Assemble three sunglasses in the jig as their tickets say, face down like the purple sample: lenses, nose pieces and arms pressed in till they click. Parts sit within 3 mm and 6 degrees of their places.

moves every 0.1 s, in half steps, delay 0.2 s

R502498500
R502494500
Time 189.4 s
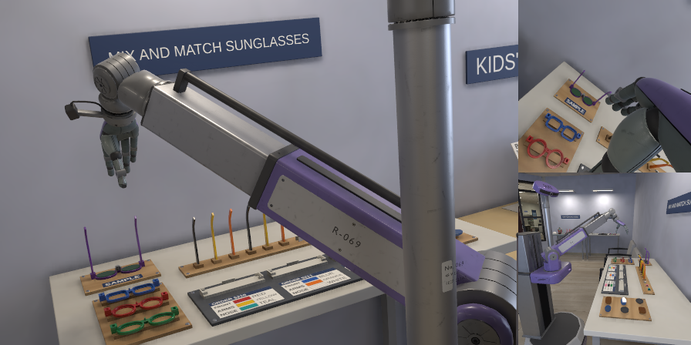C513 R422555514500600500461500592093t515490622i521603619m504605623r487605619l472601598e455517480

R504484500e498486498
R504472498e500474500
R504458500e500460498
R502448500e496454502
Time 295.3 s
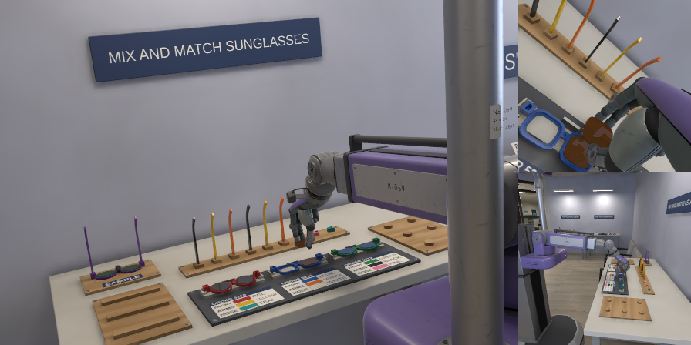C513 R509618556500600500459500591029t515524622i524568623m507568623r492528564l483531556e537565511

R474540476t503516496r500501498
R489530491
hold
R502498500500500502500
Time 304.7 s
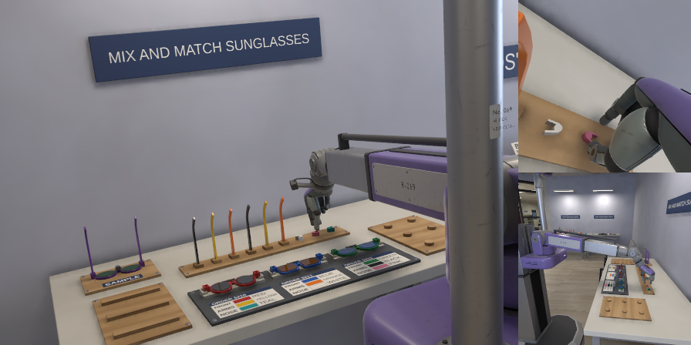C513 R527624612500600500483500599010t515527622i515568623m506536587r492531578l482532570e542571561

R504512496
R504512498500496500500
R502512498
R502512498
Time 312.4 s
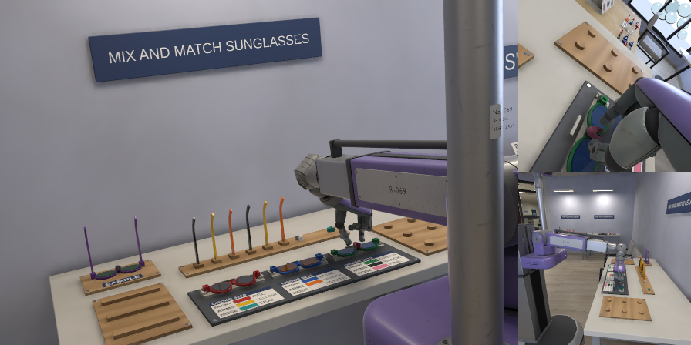C513 R547622572500600500594500535007t515529622i515567623m506534582r492531576l482532567e532569535

Rm500502504
Rm500501503
hold
hold
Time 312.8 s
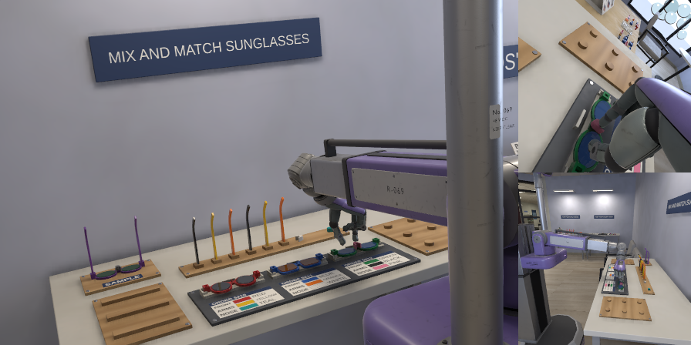C513 R544622571500600500594500535007t515529622i515566623m506536586r492531578l482532570e530569535

hold
R502500498
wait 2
R502498500
hold
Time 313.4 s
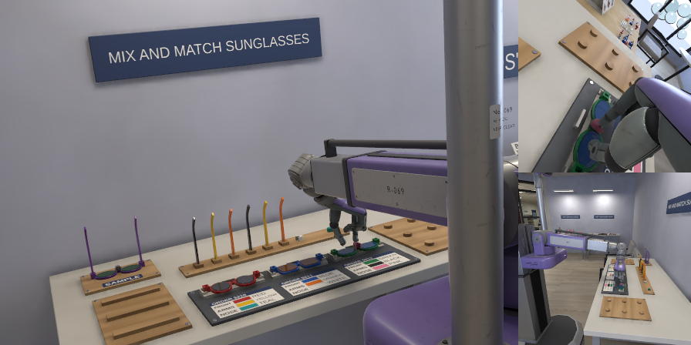C513 R545622571500600500594500535007t515529622i515566623m506536587r492531578l482532570e530570535

R506498500
R522498500
R536502499
R530512498
R516522497
R508518499500502498500
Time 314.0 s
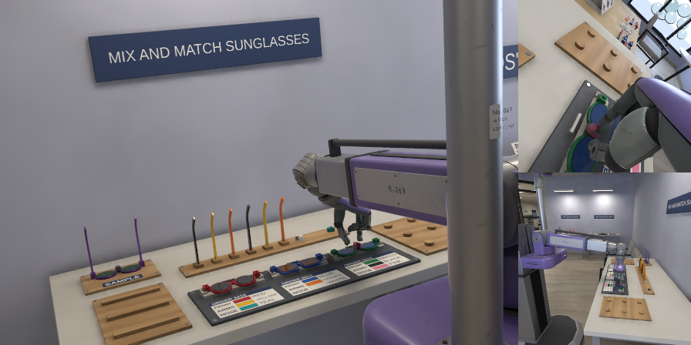C513 R550623571500600500594500535007t515529622i515566623m506536587r492531578l482532570e534570535

R506506500
R506500502
hold
hold
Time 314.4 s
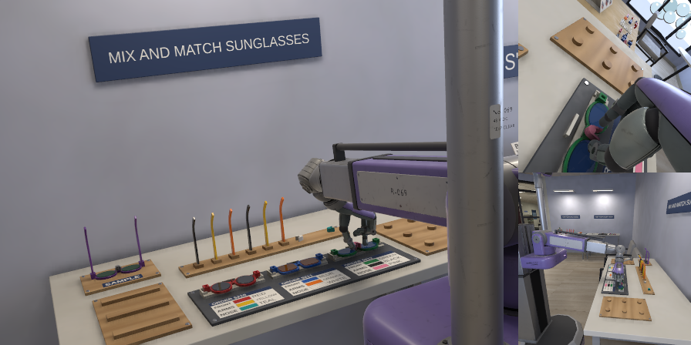C513 R551626571501600500594499535007t515529622i515566623m506536587r492531578l482532570e535572535

hold
R500498498
R500496498
R500486498
R498478500
R488482499
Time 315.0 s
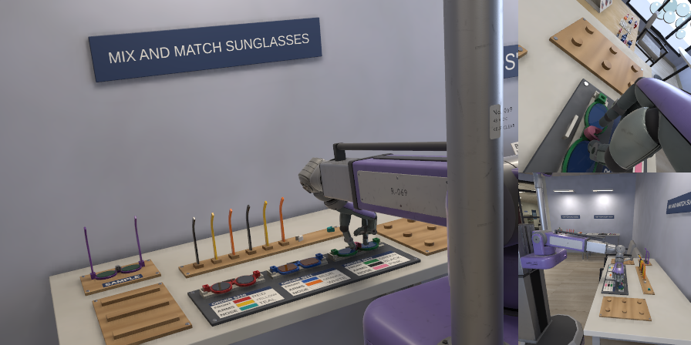C513 R551625571501600500594499535007t515529622i515566623m506536587r492531578l482532570e535571535

R478492498
R474498498
R474498498
R484498497498498502500
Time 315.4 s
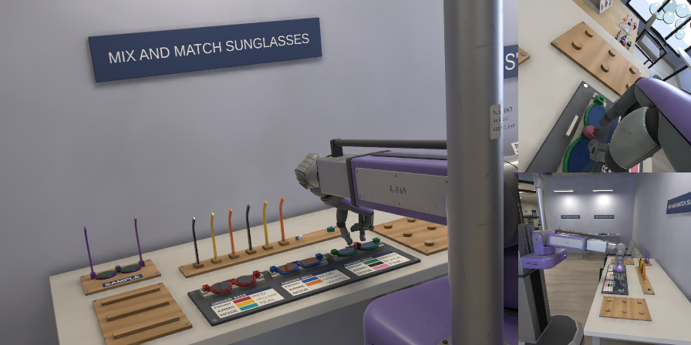C513 R548623571501600500594499535007t515529622i515566623m506536587r492531578l482532570e532570535

R494498498
R502498500500500500500
R502498500
hold
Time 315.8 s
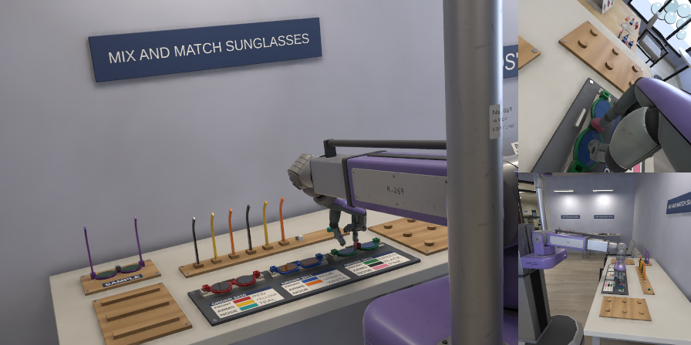C513 R544622571501600499594500535007t515529622i515566623m506536587r492531578l482532570e530570535

R506498498
R522500500
R538502499
R532512499
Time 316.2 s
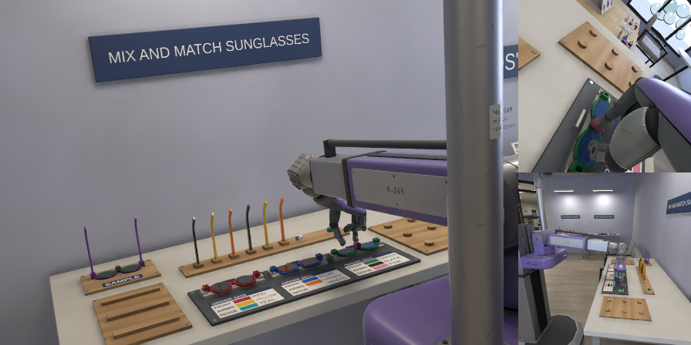C513 R546623571501600499594499535007t515529622i515566623m506536587r492531578l482532570e531570535

R516522499
R506518500
R506506500
R506502500
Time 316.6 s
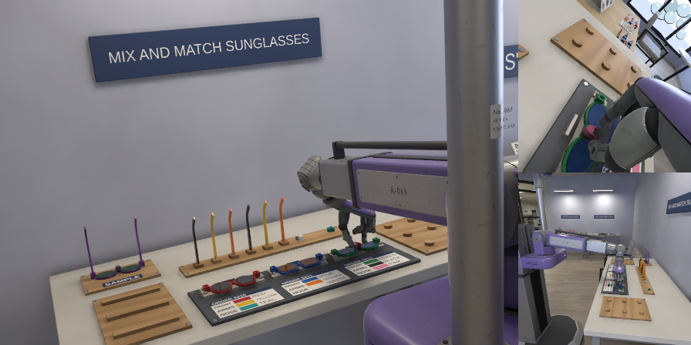C513 R550626571501600499594499535007t515529622i515566623m506536587r492531578l482532570e535572535

R506502500
hold
Rt500503499
R502502500
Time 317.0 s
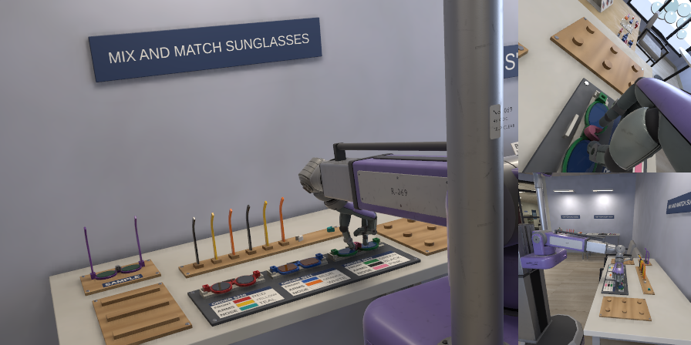C513 R551626571501600499594500535009t515527622i515566623m506536587r492531578l482532570e535572535

Rt500504499
hold
R500500500t500505499
R500496498
R500486498
R498478498t500500501
R488482499t500498501
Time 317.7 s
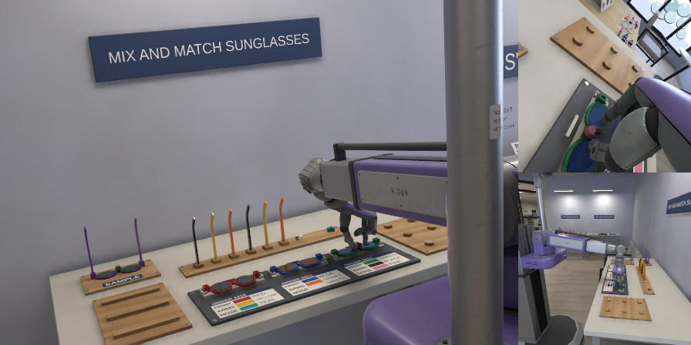C513 R551625571501600499594499535005t515531621i515566623m506536587r492531578l482532570e535571535

R478492498
R472498500
R474498500t500499500
R484498499
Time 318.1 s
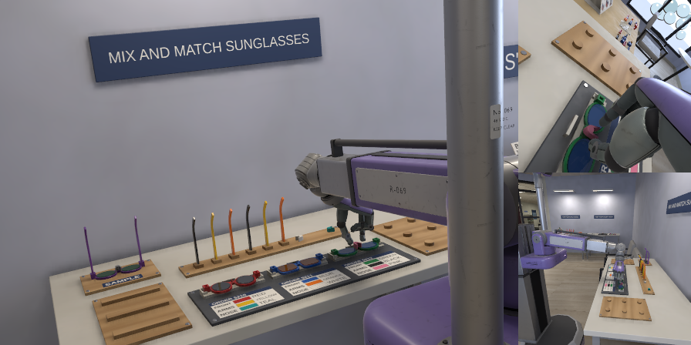C513 R548623571501600500594499535006t515530622i515566623m506536587r492531578l482532570e532570535

hold
hold
hold
R522498500
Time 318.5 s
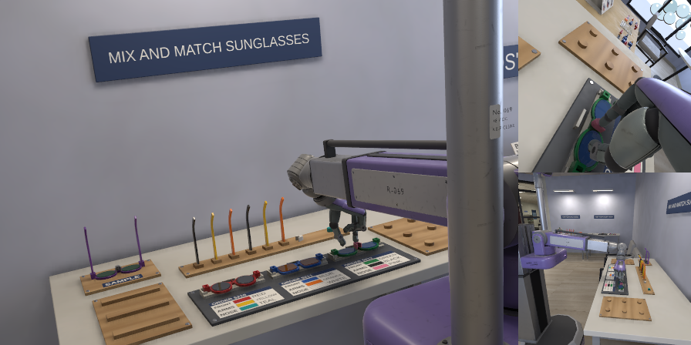C513 R545623571501600500594499535007t515529622i515566623m506536587r492531578l482532570e530570535

R538500501
R536512501
R518520499
R510516501
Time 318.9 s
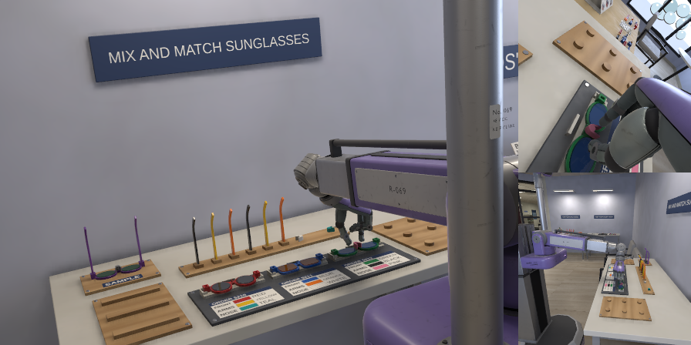C513 R550624571501600499594499535007t515529622i515566623m506536587r492531578l482532570e534571535

R508506503
hold
hold
hold
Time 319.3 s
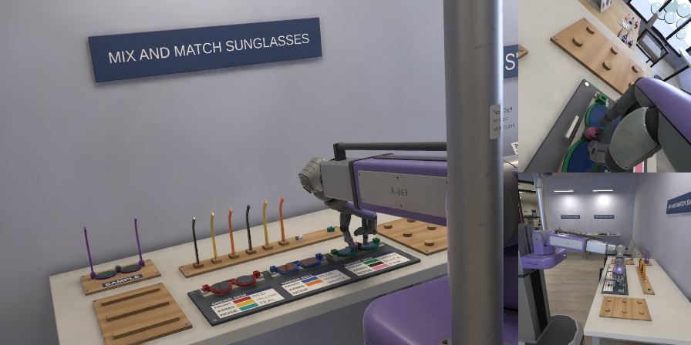C513 R551626572501600499594499535008t515528622i515566623m506536587r492531578l482532570e535572535

R500498498
R498496498t501502500
R500486498t500502500
R498478498t500501500
R488482497
R478492496t500499500
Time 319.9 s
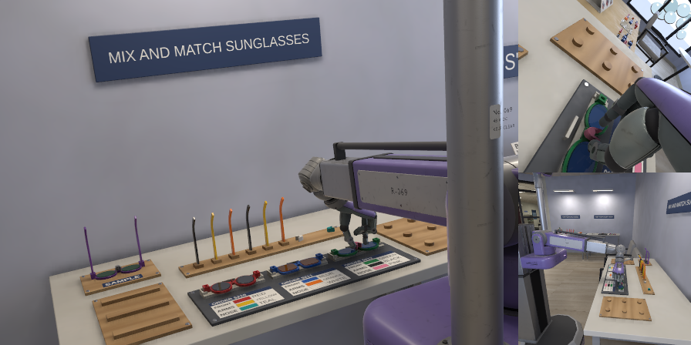C513 R551624572501600500594499535006t515530622i515566623m506536587r492531578l482532570e535570535

R472498498
R474498498
R482498497
R494498498
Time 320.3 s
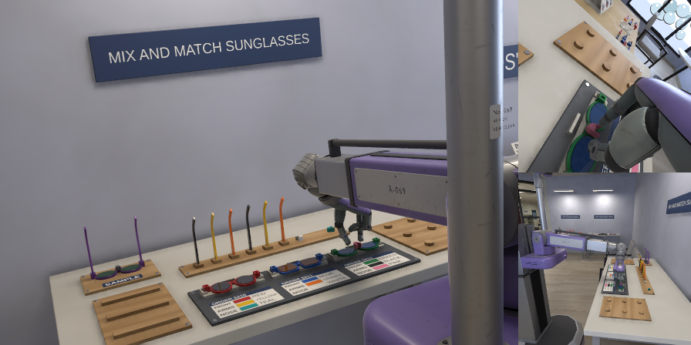C513 R546623571501600500594499535007t515529622i515566623m506536587r492531578l482532570e530570535

hold
hold
R522498502
R538500505
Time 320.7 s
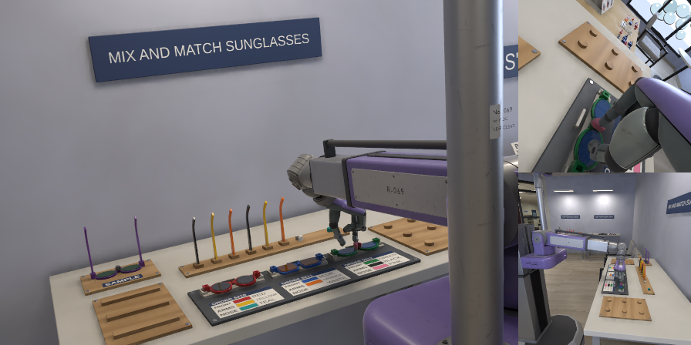C513 R544622571501600500594499535007t515529622i515566623m506536587r492531578l482532570e530570535

R534510505
R516520501
R506516498
R500506498
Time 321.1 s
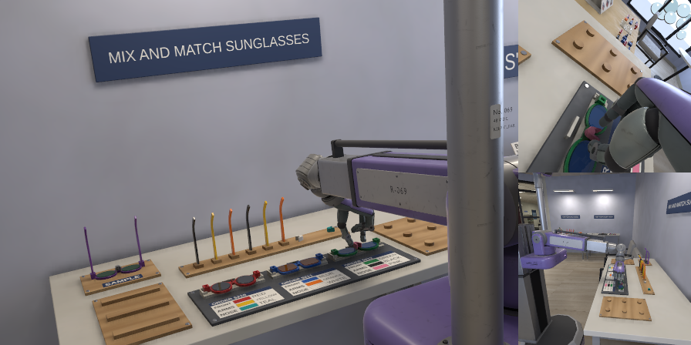C513 R550625572501600499594499535007t515529622i515566623m506536587r492531578l482532570e534571536

R498500498
hold
R498498498
R500498498
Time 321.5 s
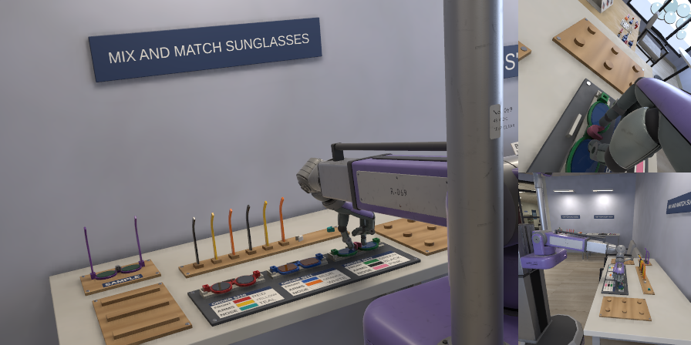C513 R550626572501600500594499535007t515529622i515566623m506536587r492531578l482532570e534572535

hold
hold
R500500498
hold
R500498498
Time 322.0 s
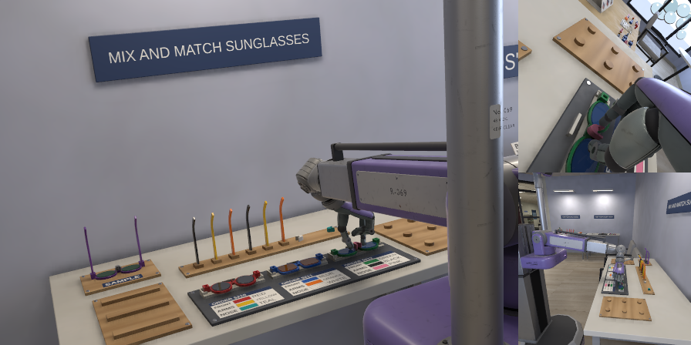C513 R549626571501600500594499535007t515529622i515566623m506536587r492531578l482532570e534572535

hold
hold
hold
hold
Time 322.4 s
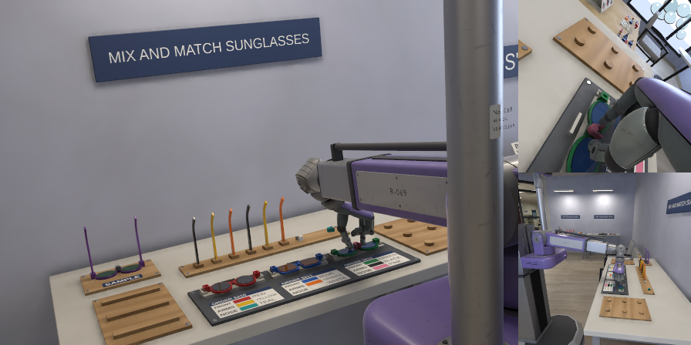C513 R549626571501600500594499535007t515529622i515566623m506536587r492531578l482532570e534572535

R500498498
hold
hold
hold
R502498500
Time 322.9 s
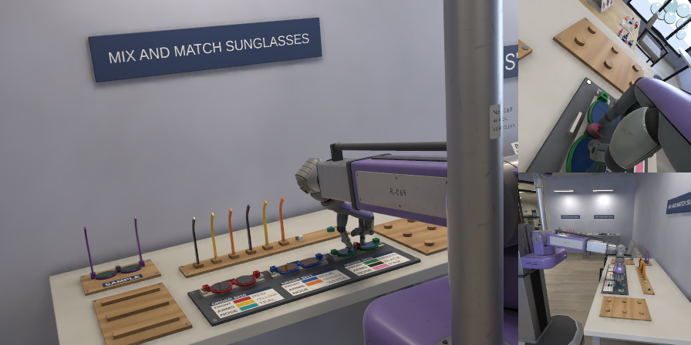C513 R549626571501600500594499535007t515529622i515566623m506536587r492531578l482532570e533572535

R504494500
R504484500
R502478500
R492484497
R482492497
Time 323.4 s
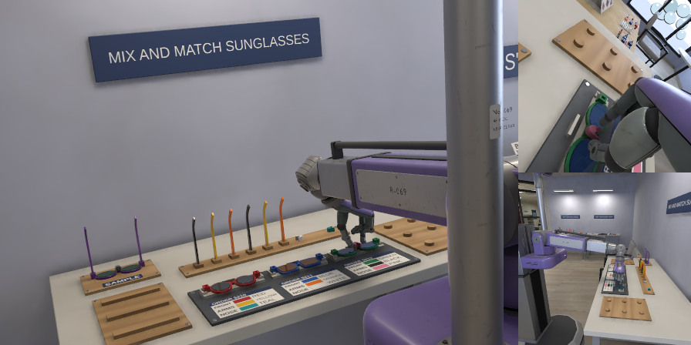C513 R549623571501600499594499535007t515529622i515566623m506536587r492531578l482532570e534570535

R478498498502500500500
R478498498
R486498497
R496498498500500502500
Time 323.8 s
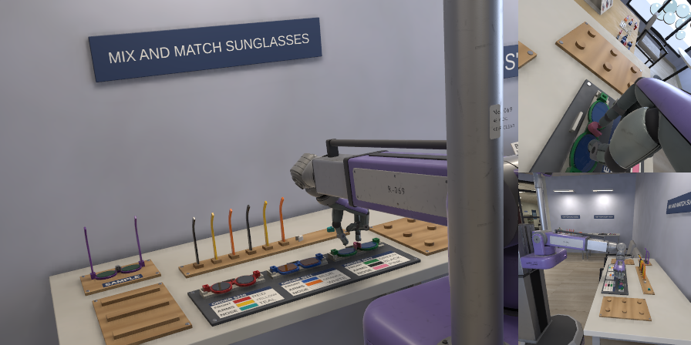C513 R545622571501600500594499535007t515529622i515566623m506536587r492531578l482532570e530570535

hold
hold
R502502500
R504508500
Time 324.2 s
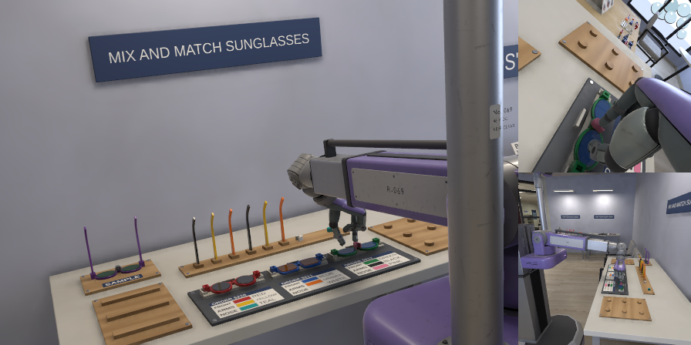C513 R544622571500600500594500535007t515529622i515566623m506536587r492531578l482532570e530569535

R504512500
R502512498
R500516498498500500500i500501500
R500522498
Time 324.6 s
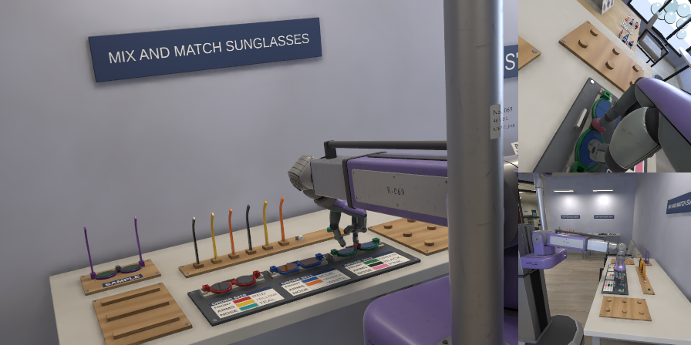C513 R545623571501600501594499535007t515529622i515565623m506536587r492531578l482532570e530571535

hold
hold
R499490508498492504500t500499500i499503500
R498464520496482504500t500498500i499505500
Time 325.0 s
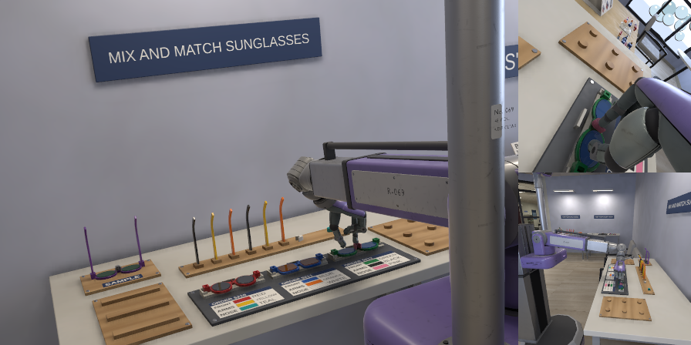C513 R545624571502600501594498535007t515529622i516565623m506536587r492531578l482532570e529571535

R497456540498466502500t500498500
R494468552500450502500i500501500
R493484558500442502500
R496492556500440500500
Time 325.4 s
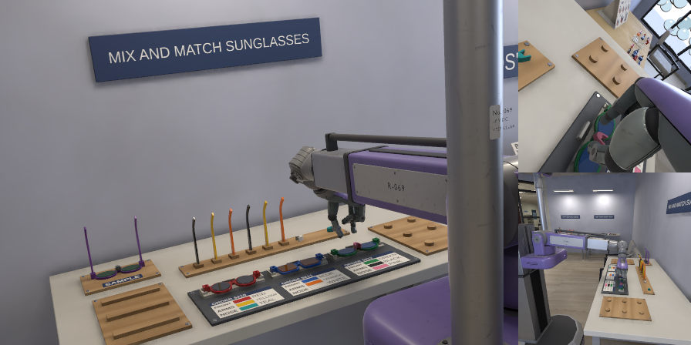C513 R544617578501600499583500556011t515527622i515569623m506536587r492531578l482532570e532565537

R496498552500438500500
R494500550502438502500
R494502548502440502500
R494502548502438502500
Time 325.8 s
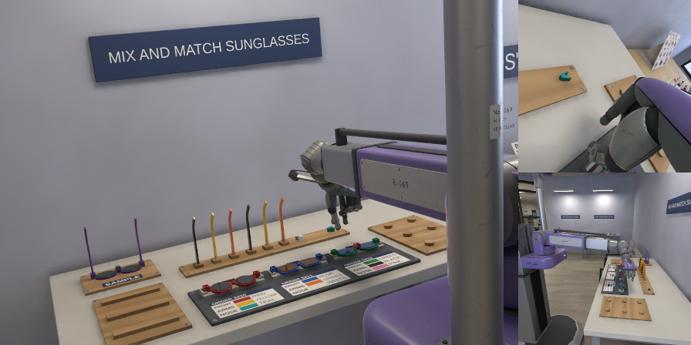C513 R542617590501600499552501585010t515527622i515568623m506536587r492531578l482532570e539565541

R496500548500438502500
R496500550500438502500
R494500552502440500500
R494502556502440502500
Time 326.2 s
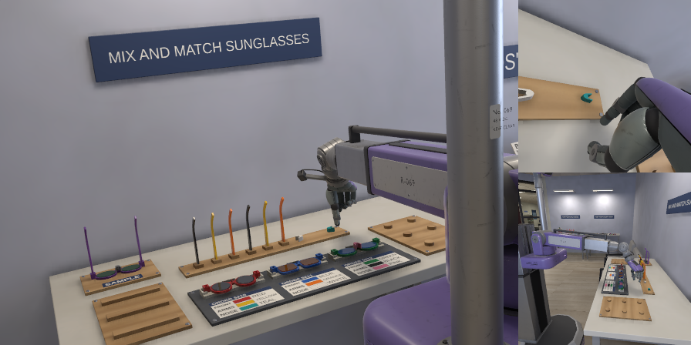C513 R541617600501600498510502599010t515527622i515568623m506536587r492531578l482532570e548565549

R493508562500442502500
R493516566500446502500
R496528552500464502500
R498536530502484502500
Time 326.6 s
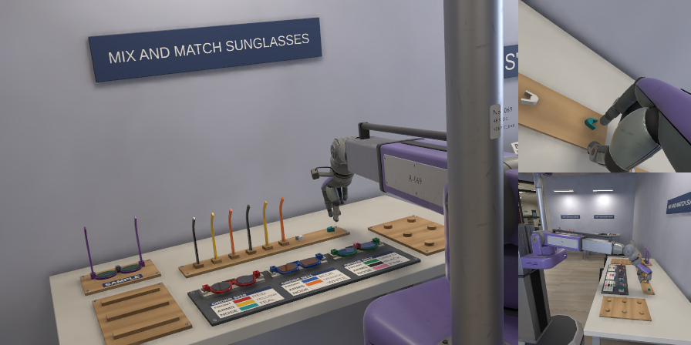C513 R539619613501600499470502595010t515527622i515568623m506536587r492531578l482532570e555567563

R499526512
hold
R500498498500500500500
hold
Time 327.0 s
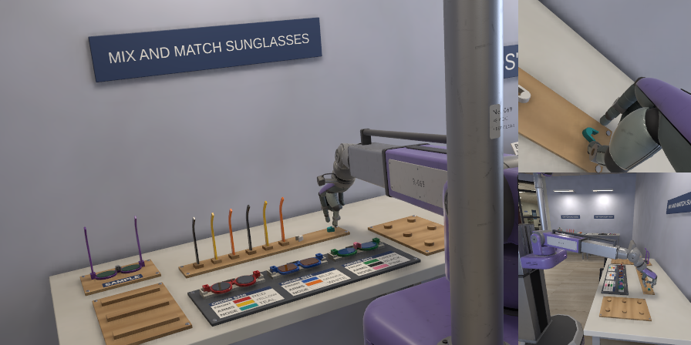C513 R539625617501600499463501593010t515527622i515568623m506536587r492531578l482532570e556571568

R502500500
R500508500502498500500
R500518502502496502500
R498520502502496502500
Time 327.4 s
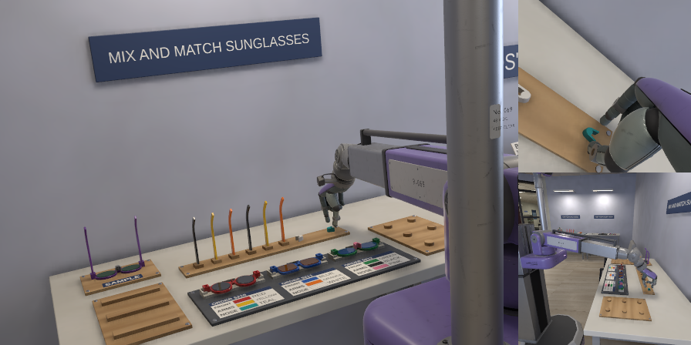C513 R539625617501600499463501593010t515527622i515568623m506536587r492531578l482532570e556572568

R500516500
R500508498
hold
hold
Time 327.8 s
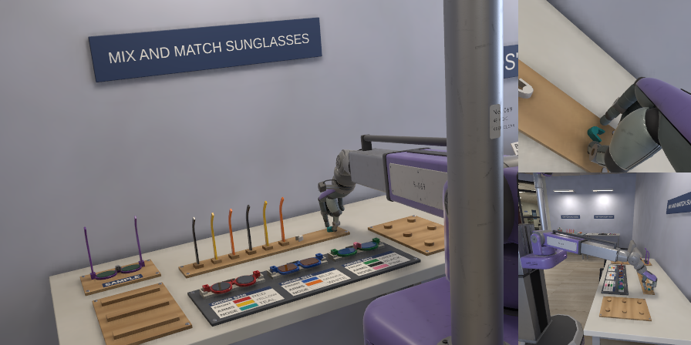C513 R538629618500600500461500592010t515527622i515568623m506536587r492531578l482532570e557575569

hold
Rt500504500i500497500
Rt500506500i500496500
Ri501496500
Rt500505500i501496500
Rt500504500i501495499
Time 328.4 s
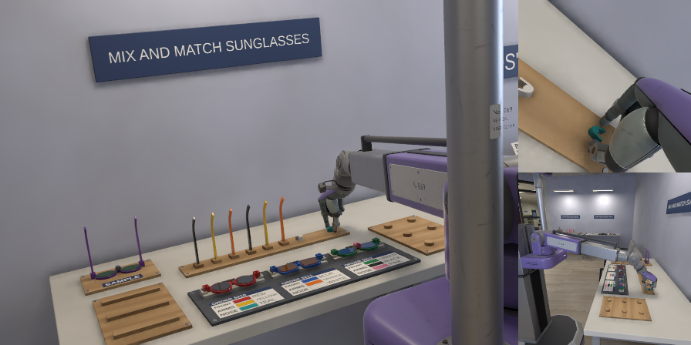C513 R538629618500600500461500592005t515531622i515565623m506536587r492531578l482532570e557576569

Rt500504500i500495499
Rt500502500i499500500
Rt500504498i500498500m500500499r500500499l501500500
Rt501508496i501493498m500499496r500499496l501499497
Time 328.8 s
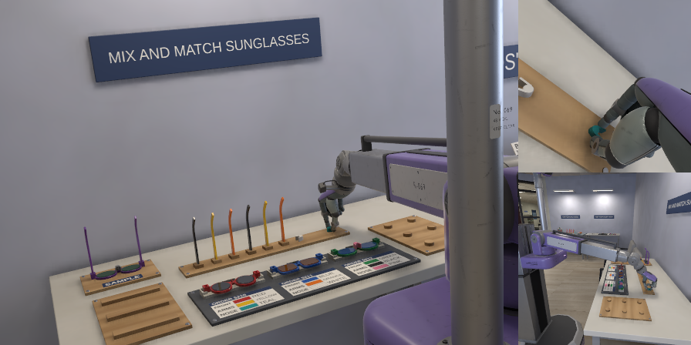C513 R538629618500600500461500592000t515535623i516562622m506536587r492531578l482532570e557576569

Rt501509496i502489497m500498496l502499496
R502486496m500498496r500499496l502499496
R505466492t501509497m500498496r500499496l502500496
R512456473500506500500m500498496r500499496l501499496
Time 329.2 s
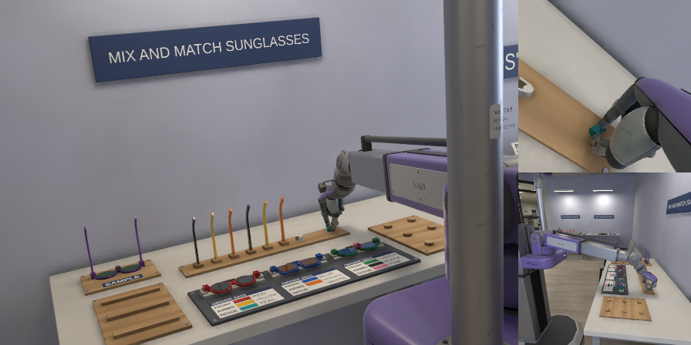C513 R538628618500600500461500592000t515536621i516561622m506534583r492530575l483531566e557575569

R526458446500516500500t501510497i501490498m500499496r500499496l501499496
R531470418500524500500m500499496r500499496l500499496
R528486400500532500500m500499496r500499496
R504494396500538500500t501511496i501489497m501499496r500499496l500500498
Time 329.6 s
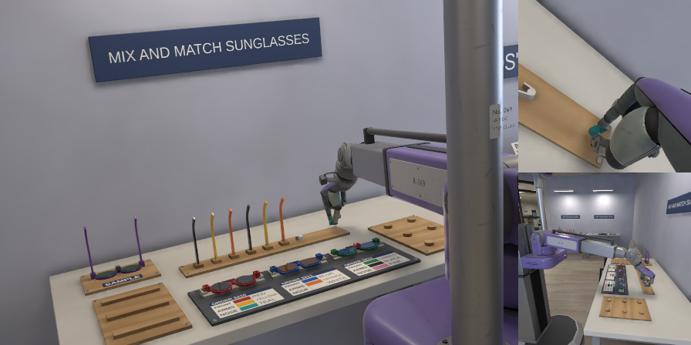C513 R542621610500600500468500595000t515536621i516561622m506533578r492529571l484530562e559568557

R470496403498542500500m501499496r500499496l501501498
R437496411498546500500
R418496421500550500500m500500497r500500497l500501499
R411496429500552500500
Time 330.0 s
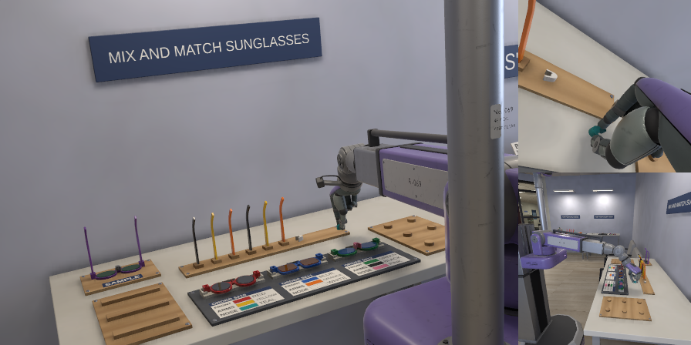C513 R538620588500600500499500600000t515536622i516560622m507532573r492528567l484531558e549567536

R411494433500552500500
R411494433498552500500
R409494431498554500500t502511496m500501499r500501498
R409496431498554500500
